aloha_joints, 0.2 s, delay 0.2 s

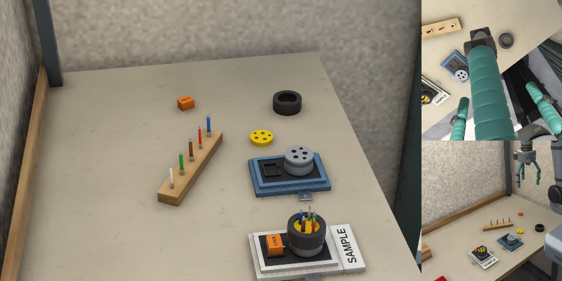R joints 12 -1 3 105 -25 86 -37, 489 -85 1188, 0 0 -100, 3 -100 0, 114. Torso joints 856. Camera 674 1090 1677, -6 -81 -59, -99 11 -4
[0.211, -0.026, 0.044, 1.829, -0.439, 1.507, -0.653, 0.89, 0.856]

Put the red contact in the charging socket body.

[0.155, -0.069, 0.211, 1.874, -0.347, 1.247, -0.667, 0.44, 0.856]
